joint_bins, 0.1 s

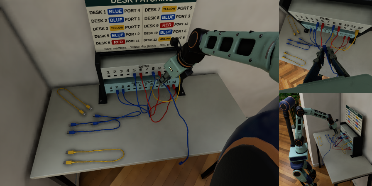R joints 7 5 18 114 15 40 -37, 503 146 305, 34 27 -90, 61 -79 0, 13. Torso joints 402. Base. Camera -2 252 820, 64 -1 -77, 1 -100 2

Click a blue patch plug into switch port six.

117 137 126 119 108 125 163 0 128 128 128 128
